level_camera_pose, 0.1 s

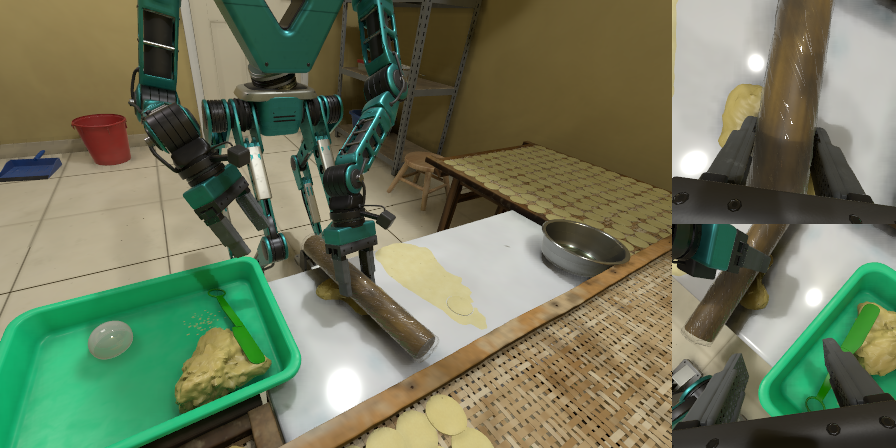R -130 333 447, 52 85 -11, -21 0 -98, 74. L 72 440 446, 20 88 -43, -79 -11 -60, 52. Camera 485, 4 55 83, 100 -7 0
R468583362552585489479500402074 L518610362520588457421489440052

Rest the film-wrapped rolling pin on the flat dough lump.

L519615363520589458421490440043
